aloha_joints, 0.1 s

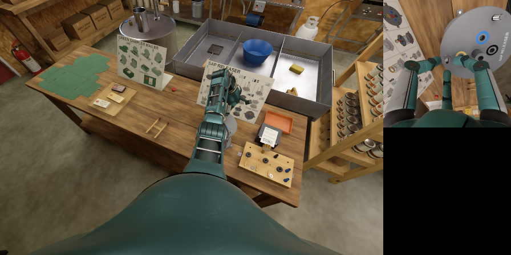R joints 11 48 53 -33 -78 -125, 640 -169 219, 0 0 -100, -40 91 0, 29, tips 0 -23 153, 20 11 153, -19 11 153. Torso joints 797. Base. Head 1 57. Camera 100 2 879, 54 1 -84, 3 -100 0
[0.192, 0.843, 0.932, -0.574, -1.367, -2.180, 0.19, 0.000, -0.023, 0.153, 0.020, 0.011, 0.153, -0.019, 0.011, 0.153, 0.797, 0.000, 0.000, 0.000, 0.026, 1.001]

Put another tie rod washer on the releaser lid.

[0.192, 0.846, 0.905, -0.576, -1.349, -2.168, 0.19, 0.000, -0.023, 0.153, 0.019, 0.012, 0.153, -0.020, 0.012, 0.152, 0.819, 0.000, 0.000, 0.000, 0.026, 1.001]
